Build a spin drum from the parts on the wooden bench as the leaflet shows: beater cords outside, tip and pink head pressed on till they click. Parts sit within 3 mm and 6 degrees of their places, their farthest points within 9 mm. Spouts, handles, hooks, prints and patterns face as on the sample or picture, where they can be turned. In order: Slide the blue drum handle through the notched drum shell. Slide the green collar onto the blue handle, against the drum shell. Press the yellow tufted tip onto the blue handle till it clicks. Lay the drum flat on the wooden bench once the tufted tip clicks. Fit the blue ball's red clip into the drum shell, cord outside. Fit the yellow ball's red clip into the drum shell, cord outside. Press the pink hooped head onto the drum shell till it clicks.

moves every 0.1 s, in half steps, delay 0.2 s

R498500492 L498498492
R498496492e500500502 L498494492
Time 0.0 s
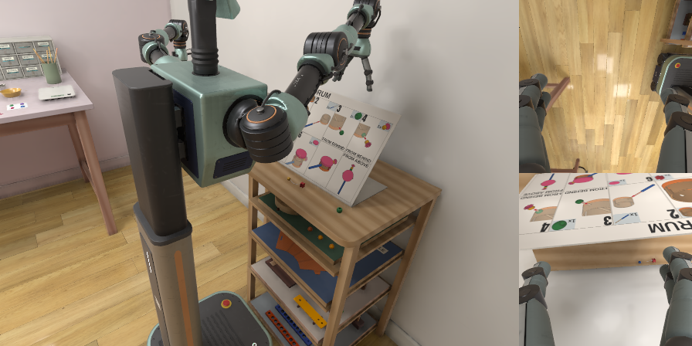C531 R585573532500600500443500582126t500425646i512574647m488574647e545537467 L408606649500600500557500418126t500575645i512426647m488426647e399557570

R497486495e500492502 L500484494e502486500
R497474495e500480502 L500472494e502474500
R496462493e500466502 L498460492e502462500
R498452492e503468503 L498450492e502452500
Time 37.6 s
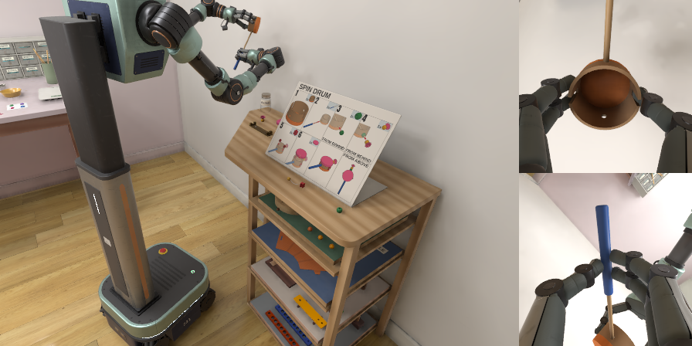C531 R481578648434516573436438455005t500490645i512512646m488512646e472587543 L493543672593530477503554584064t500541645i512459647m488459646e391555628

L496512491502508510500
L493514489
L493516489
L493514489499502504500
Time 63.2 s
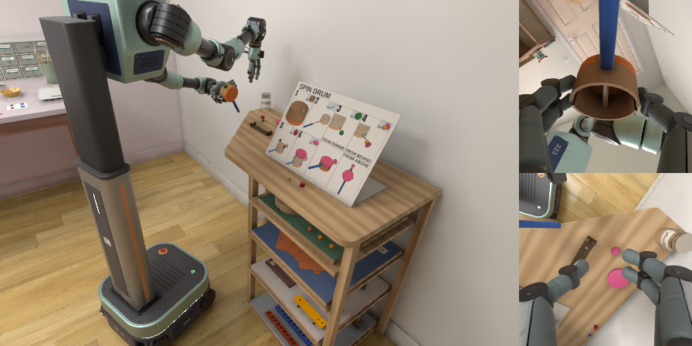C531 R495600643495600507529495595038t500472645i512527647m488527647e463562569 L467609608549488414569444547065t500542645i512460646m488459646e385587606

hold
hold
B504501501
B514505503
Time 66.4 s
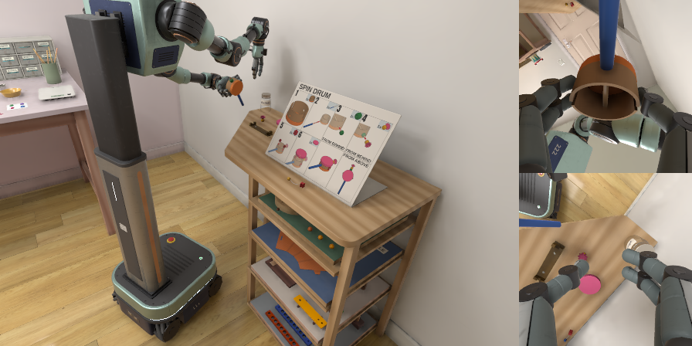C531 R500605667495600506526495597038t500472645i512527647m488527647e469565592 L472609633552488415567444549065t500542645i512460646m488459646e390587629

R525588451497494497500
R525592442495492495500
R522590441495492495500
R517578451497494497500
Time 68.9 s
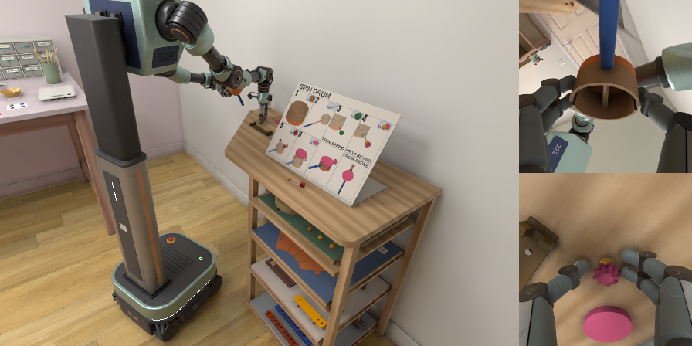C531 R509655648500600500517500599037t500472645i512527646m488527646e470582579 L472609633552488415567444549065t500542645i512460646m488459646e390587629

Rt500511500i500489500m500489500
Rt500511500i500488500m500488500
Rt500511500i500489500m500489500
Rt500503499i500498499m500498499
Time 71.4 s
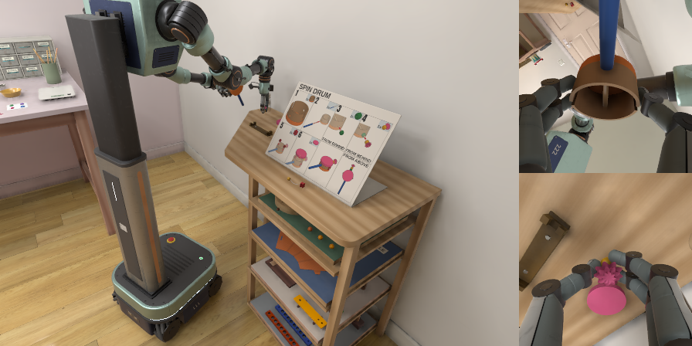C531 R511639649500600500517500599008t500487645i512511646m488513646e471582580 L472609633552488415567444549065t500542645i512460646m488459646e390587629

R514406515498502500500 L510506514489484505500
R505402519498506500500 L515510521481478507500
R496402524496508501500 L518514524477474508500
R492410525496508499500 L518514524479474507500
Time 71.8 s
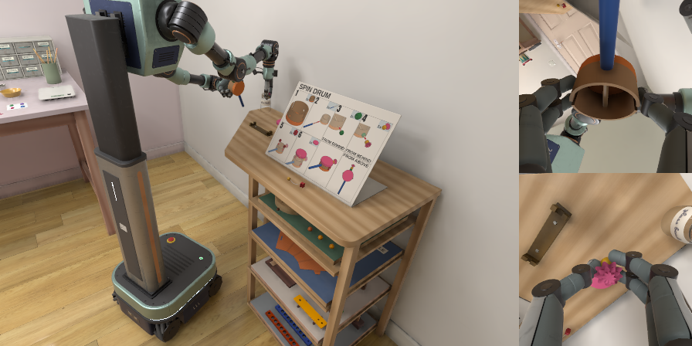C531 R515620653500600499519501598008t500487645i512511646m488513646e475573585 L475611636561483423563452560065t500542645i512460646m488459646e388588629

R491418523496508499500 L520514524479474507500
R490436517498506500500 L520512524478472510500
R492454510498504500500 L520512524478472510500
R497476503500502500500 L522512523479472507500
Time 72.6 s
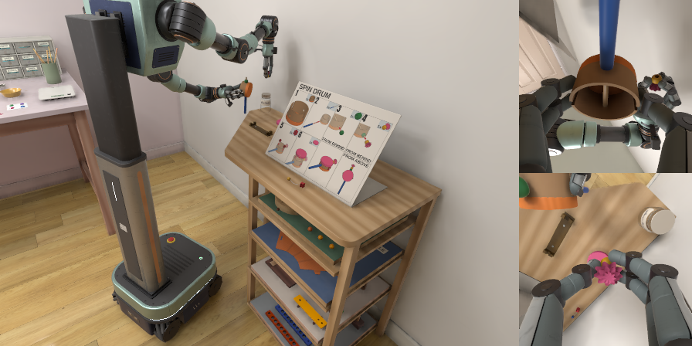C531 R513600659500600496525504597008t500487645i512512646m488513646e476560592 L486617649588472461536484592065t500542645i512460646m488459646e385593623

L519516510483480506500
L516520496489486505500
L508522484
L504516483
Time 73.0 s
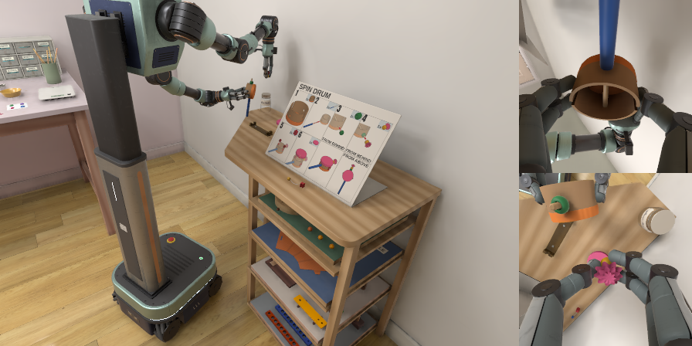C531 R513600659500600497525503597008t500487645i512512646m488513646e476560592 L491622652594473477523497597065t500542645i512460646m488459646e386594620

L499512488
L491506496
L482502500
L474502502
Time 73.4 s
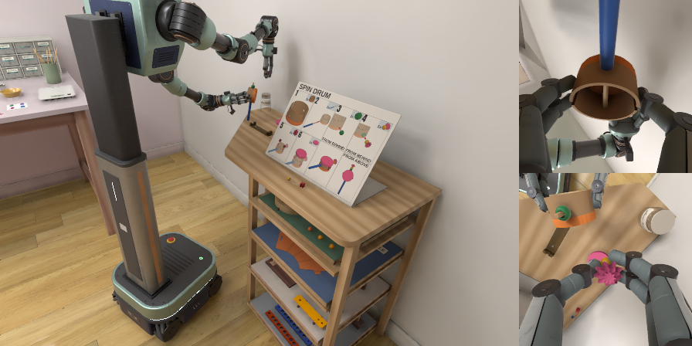C531 R513600659500600497525503597008t500487645i512512646m488513646e476560592 L491625650594473478522497598065t500542645i512460646m488459646e388592622

L472502503
L470504503
L470504503
L470504503
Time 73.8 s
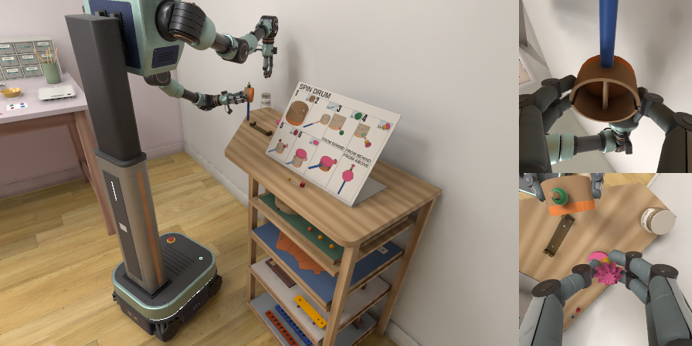C531 R513600659500600497525503597008t500487645i512512646m488513646e476560592 L487625651594472478522497598065t500542645i512460647m488459646e384596618

L468506504
L468506504
L470508503
L474506504
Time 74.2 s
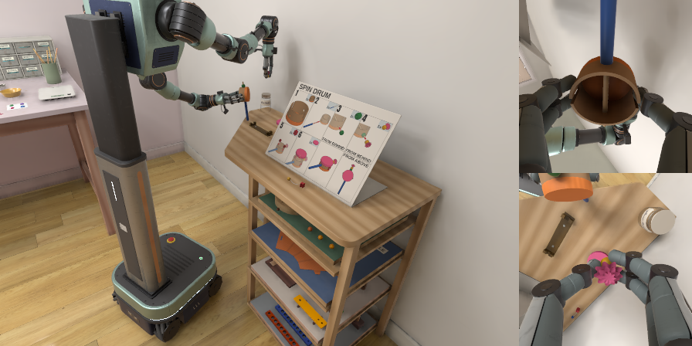C531 R513600659500600497525503597008t500487645i512512646m488513646e476560592 L481625652594472478522497598065t500542645i512460647m488459645e379599616

L476500504
L483490508
L492480516
L497474521
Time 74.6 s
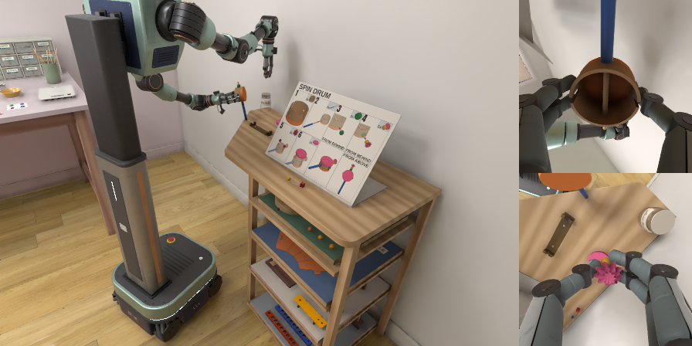C531 R513600659500600497525503597008t500487645i512512646m488513646e476560592 L477625654594472478522497598065t500542645i512460647m488459645e376601615

L499474521
L499482513
hold
hold
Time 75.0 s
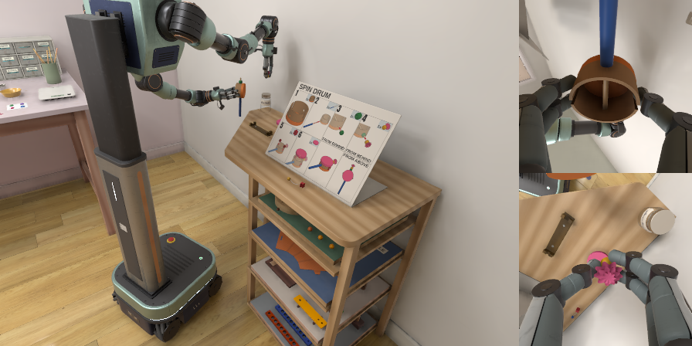C531 R513600659500600496525504597008t500487645i512512646m488513646e476560592 L477621658594473478522497597065t500542645i512460647m488459645e375600617

hold
L510496491500500498500t500479496m500516499
L523496484499502496500
L532498478499504494500t500480497i500515498
L533500473501504496500
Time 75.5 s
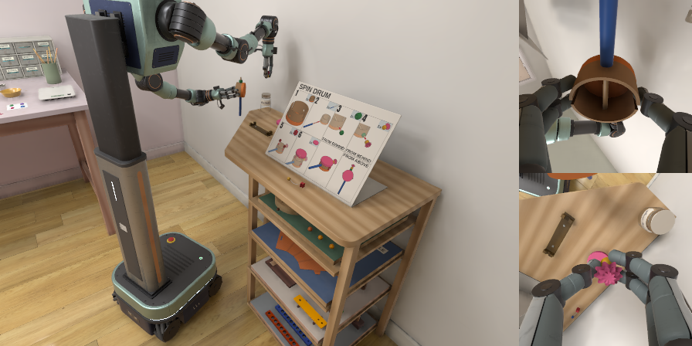C531 R513600659500600496525503597008t500487645i512512646m488513646e476560592 L479620657593472478522497597065t500542645i512460647m488459646e377599617

L526504473501504498500t500481497i500514498m500515499
L517510475500502498500
L507512480
L503512481
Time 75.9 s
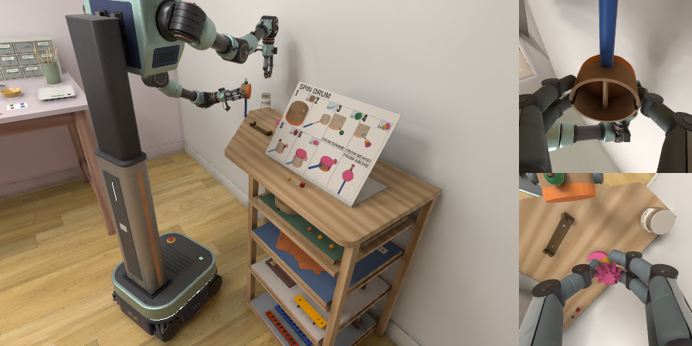C531 R513600659500600497525503597008t500487645i512512646m488513646e476560592 L485622652592469475525497597065t500542645i512460647m488459646e384595620

R497498497 L500512490
L497510497
L490504500500500502500
L482504500501500504500
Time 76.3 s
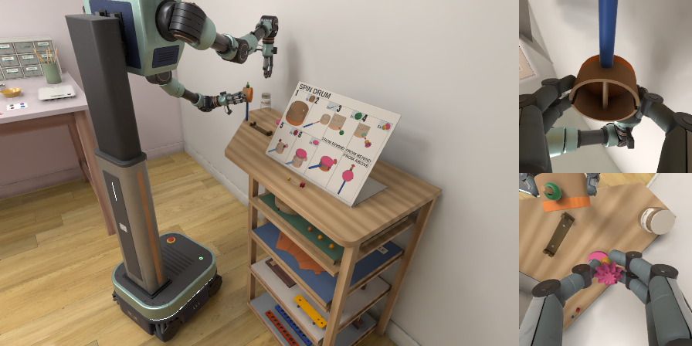C531 R513600659500600497525503597008t500487645i512511646m488513646e476560592 L486625650592468476525497597065t500542645i512460647m488459646e387591624

L476506502501500506500
L474506502501500506500
L474508502501500506500
L476508504501500506500
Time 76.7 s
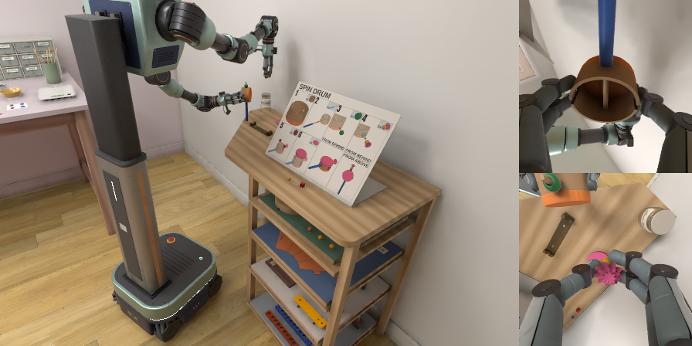C531 R513600659500600497525503597008t500487645i512512646m488513646e476560592 L484625650592470475525497597065t500542645i512460647m488459646e382596619

L478510503501500506500
L478510503501500506500
L476512504501500506500
L478512503501500506500
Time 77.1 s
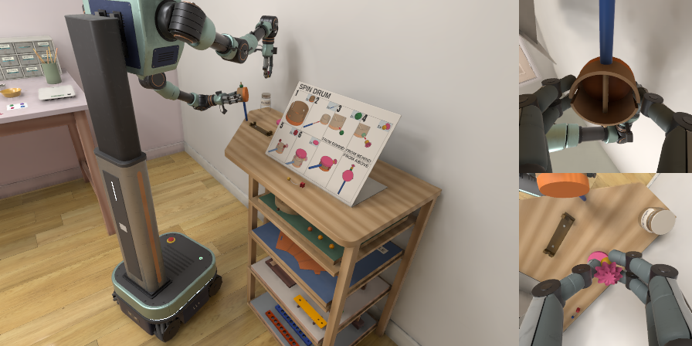C531 R513600659500600497525503597008t500487645i512512646m488513646e476560592 L479625651593473475525496597065t500542645i512460647m488459646e378599617

hold
hold
L495508497
hold
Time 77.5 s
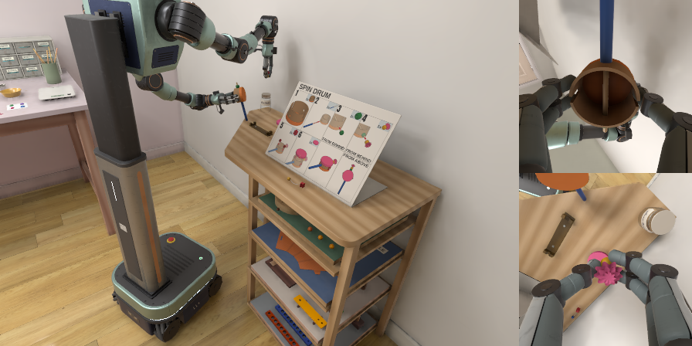C531 R513600659500600497525503597008t500487645i512512646m488513646e476560592 L477626652593474474525496597065t500542645i512460647m488459646e376600616

L498506499t500480497i500515497m500516499
L498498499t500478496i500516496m500517498
L500490500500500502500i500517496
L504484507501500504500
L506482517504500509500
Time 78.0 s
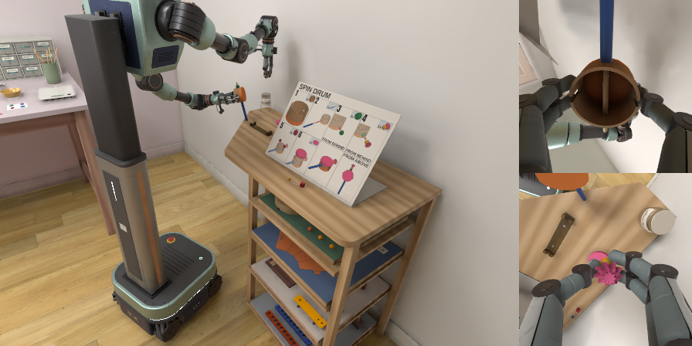C531 R513600659500600497525503597008t500487645i512512646m488513646e476560592 L477626652593474475525497597065t500542645i512460647m488459646e376601615

L508480523505500511500
L507482521502500510500
L503490512501498506500
L500494502
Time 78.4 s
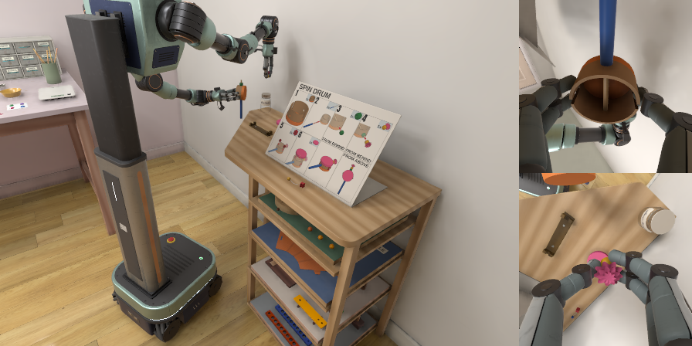C531 R513600659500600497525503597008t500487645i512512646m488513646e476560592 L479622656594480474526496597065t500542645i512460646m488459646e376600617

hold
hold
hold
L504498484500506498500
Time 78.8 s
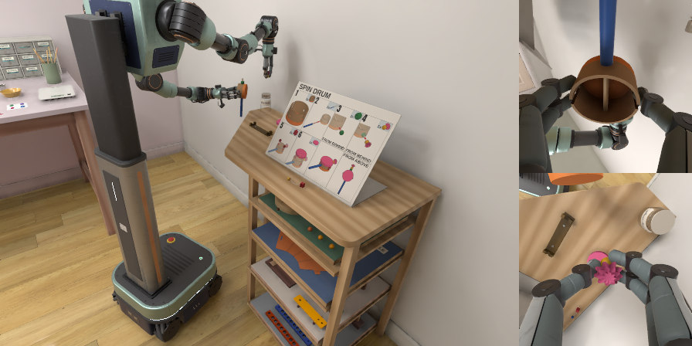C531 R513600659500600496525503597008t500487645i512512646m488513646e476560592 L479622657595482475525496597065t500542645i512460646m488459646e376600616

L509498471497514497500t500479496i500515498
L516496463497518497500
L519498458499520496500t500479497m500516499
L518498456499520494500
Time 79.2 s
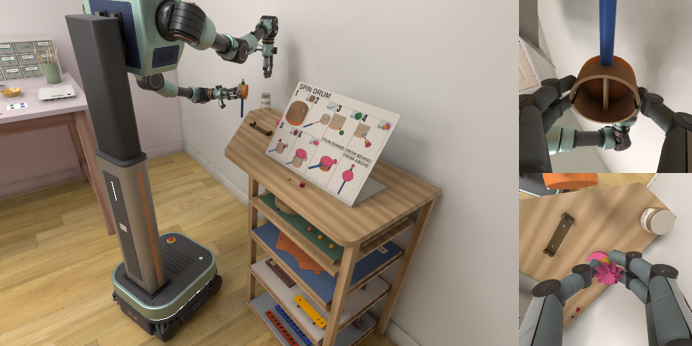C531 R513600659500600496525503597008t500487645i512512646m488513646e476560592 L481622653593480469531497595065t500542645i512460646m488459646e379598618

L517500459499518496500
L510504467500512498500
L506510474
L502512485
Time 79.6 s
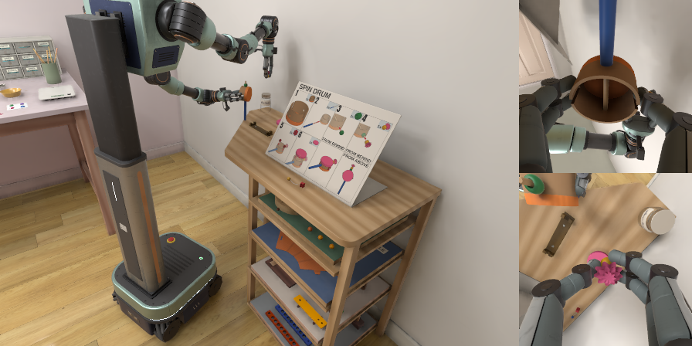C531 R513600659500600497525503597008t500487645i512511646m488513646e476560592 L485622645587477457544497590065t500542645i512460646m488459646e386592623

L497508495
L490504500501500504500
L481504505504500509500
L477504506505500511500
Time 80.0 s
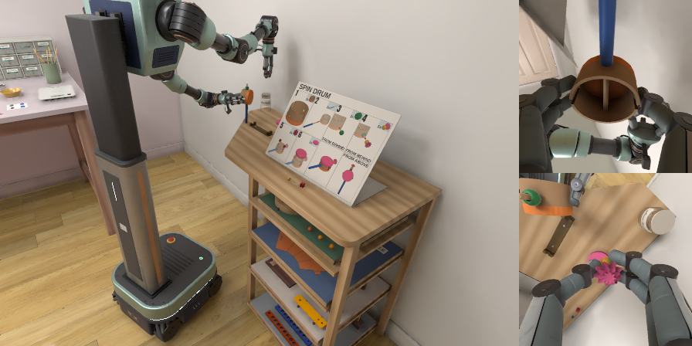C531 R513600659500600497525503597008t500487645i512512646m488513646e476560592 L486625643587476456545497589065t500542645i512460646m488459647e387591625

L475504506505500511500
L475506508505500513500
L478506510505500513500
L478508510505500513500
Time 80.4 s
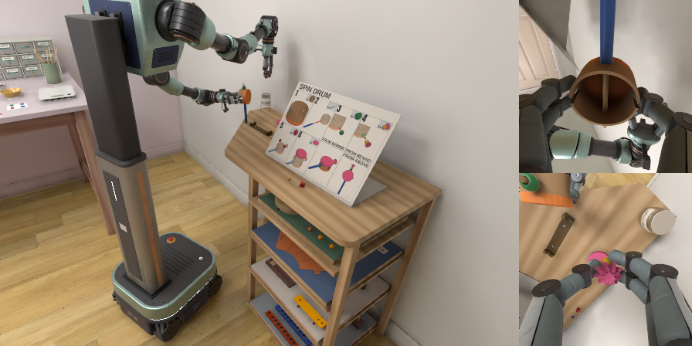C531 R513600659500600497525503597008t500487645i512512646m488513646e476560592 L482625644588484455545496589065t500542646i512460647m488459646e381597619

L477508508505500513500
L477508508507498513500
L479510507507498513500
L485508506
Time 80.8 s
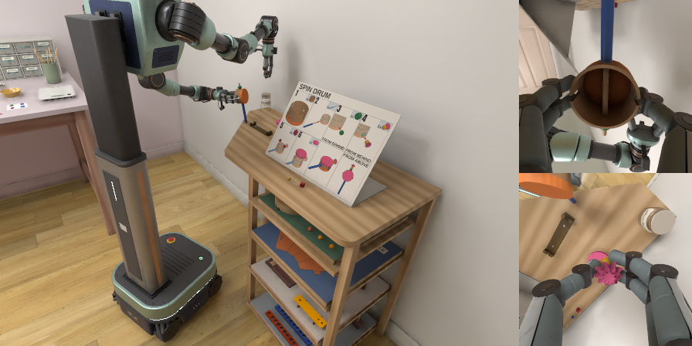C531 R513600659500600497525503597008t500487645i512512646m488513646e476560592 L478625646589492454546497589065t500542646i512460647m488459646e377600617

L492506500501500504500
L505504495498500499500
L514500490497500495500
L516496490496500493500
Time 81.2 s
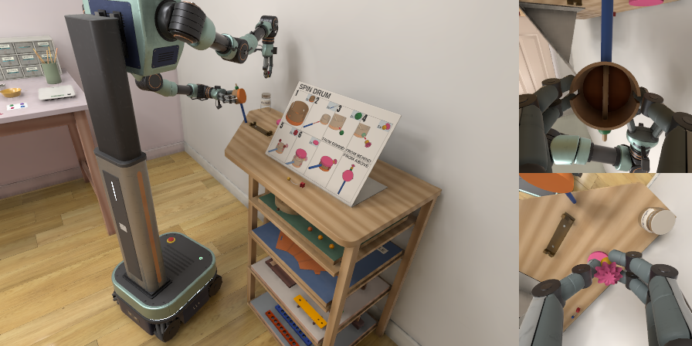C531 R513600659500600497525503597008t500487645i512512646m488513646e476560592 L476626647589495455545496589065t500542646i512460647m488459646e376600617

L514492490496500493500
L510484498497500495500
L503476503
L499480502
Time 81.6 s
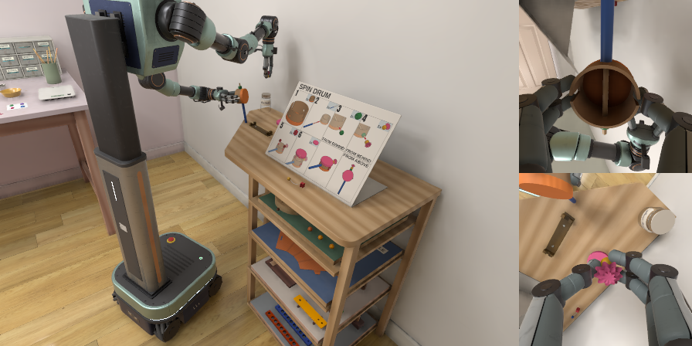C531 R513600659500600497525503597008t500487645i512512646m488513646e476560592 L480625646588488455545497589065t500542646i512460647m488459646e379598618

hold
hold
hold
hold
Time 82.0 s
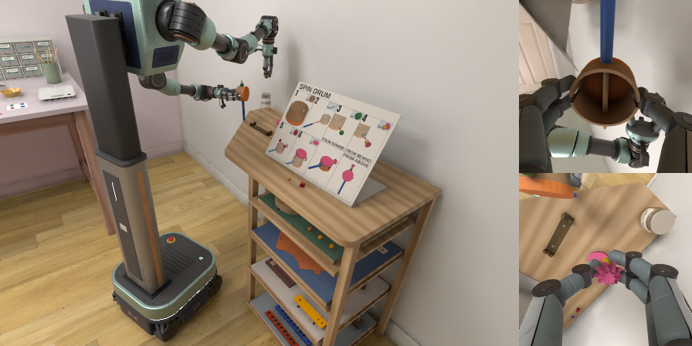C531 R513600659500600497525503597008t500487645i512512646m488513646e476560592 L480622646588487455545497589065t500542646i512460647m488459647e379598618

hold
L498498499
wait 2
L500498498
R500496498501500498500 L503492505501498498500
R500490500503496495500 L512484514505494497500
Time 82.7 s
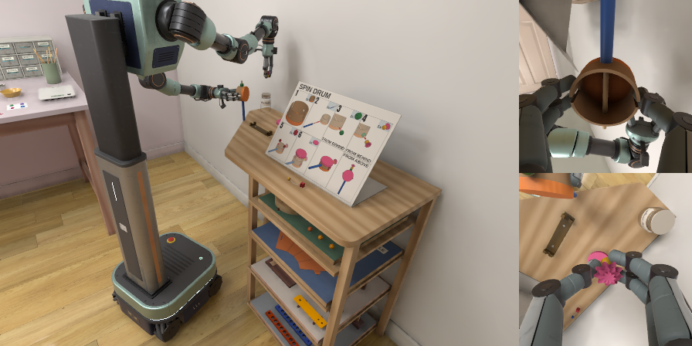C531 R513600659500600497525503597008t500487645i512512646m488513646e476560592 L480622646588487455545497589065t500542646i512460647m488459647e379598618

R501482504504494493500 L523470525511490493500
R504472507505494488500 L534456539515486492500
R505460511507492488500 L546444551518482489500
R504448516510492489500 L554428561524478488500
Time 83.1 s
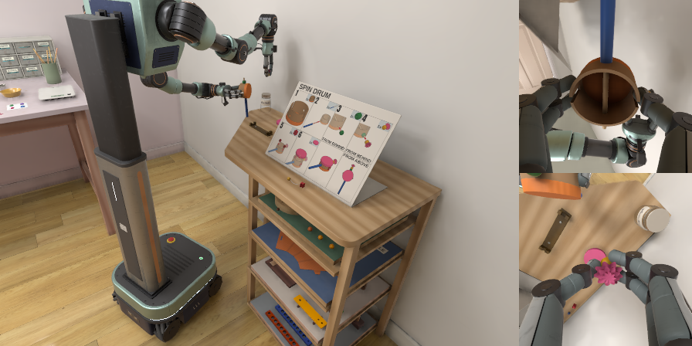C531 R514596660505600500522499598008t500487645i512512646m488513646e475560592 L485617652591486460539489592065t500542646i512460647m488459647e382596620

R495442522510492489500 L552448561515474494500
R480442528510492491500 L539496550497472503500
R463464526508492498500 L521536536483472508500
R449506517503492503500 L503556522480474511500
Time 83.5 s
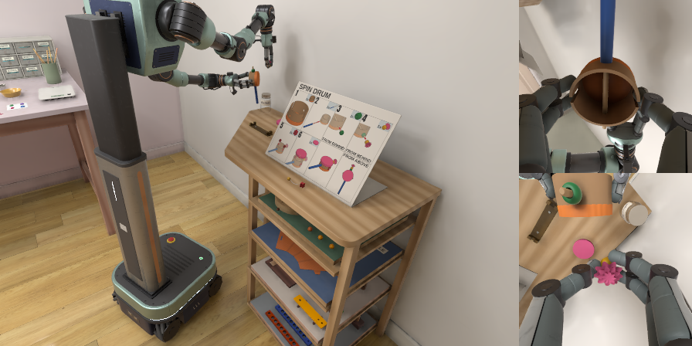C531 R513585666512599507515491598008t500487645i512512646m488513646e473557595 L497608666596486476521480596065t500542646i512460647m488459647e388590625

R444536506498492507500 L493558512484482510500
R452544497496494507500 L493548504491490504500
R466540496495496505500 L498536500
R476536496495498505500 L500524498
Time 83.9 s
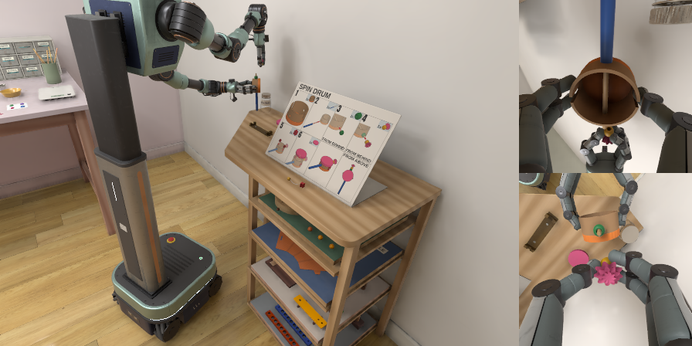C531 R502590668508599508510492599008t500487645i512512646m488513646e467561595 L497620670599489491509492599065t500542646i512460647m488459647e388590626

R482532494497498505500 L498512499500500502500
R488528495
R495522495
R497518497
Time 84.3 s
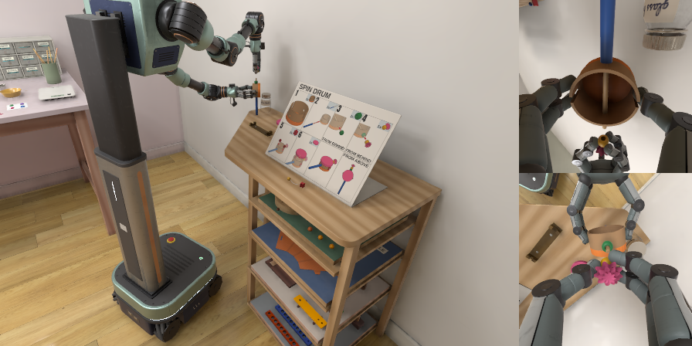C531 R499598668505600505509494599008t500487645i512512646m488513646e465564595 L497624671599490491508492599065t500542646i512460647m488459647e391584631

R500514498
hold
hold
hold
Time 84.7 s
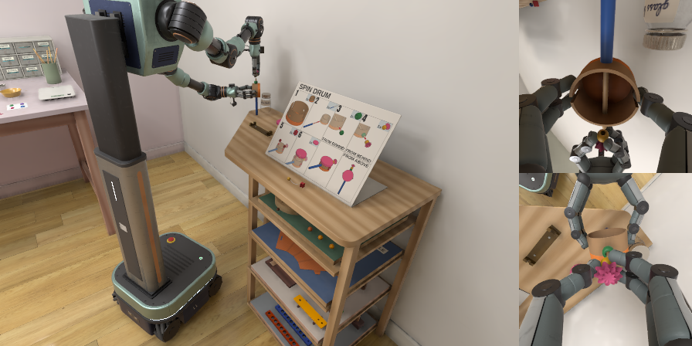C531 R499601668505600505509494599008t500487645i512512646m488513646e465565594 L497624670599490491508492599065t500542646i512460647m488459647e391585631

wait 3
R500498498
hold
R500498498
hold
hold
R500502498501500498500
R500506500
